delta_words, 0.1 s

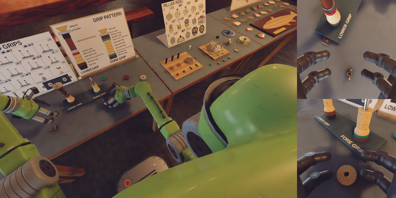R -241 619 403, -86 50 14, 16 0 99, 47, tips 18 -32 130, 18 31 131, -18 31 130, -18 -31 130. L -474 544 267, 18 95 27, 83 1 -56, 55, tips 18 35 135, 18 -36 135, -18 -36 136, -18 35 136. Base. Camera 1447, 0 85 53, 100 0 0

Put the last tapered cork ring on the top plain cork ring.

R right 0t500500500i500501499m500500500r500500500 L left 12 down 40 near 34 tipnear 10 cw 5 tipleft 7 open 1t500500500i500500500m500499500r500500500 B500500500
